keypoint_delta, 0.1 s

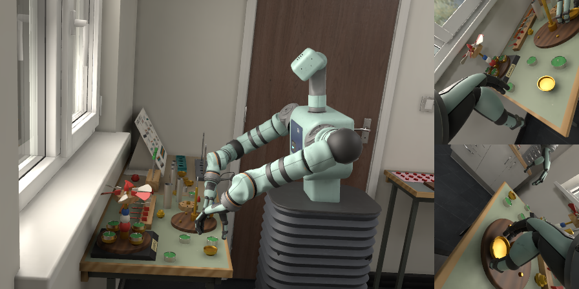R 24 652 1605, -7 100 1, -18 0 -98, 53, tips 13 6 105, 20 71 106, 6 71 105. L 38 576 1257, 0 100 0, 93 0 -36, 61, tips 12 -2 105, 20 -76 105, 5 -76 105. Base. Camera 689, 2 23 97, 100 -9 0

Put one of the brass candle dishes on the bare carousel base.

R496493501506500495508500504t500501500i500500500m500500500 L500500500496500502504500499t500499500i500500500m500500500 B500500500
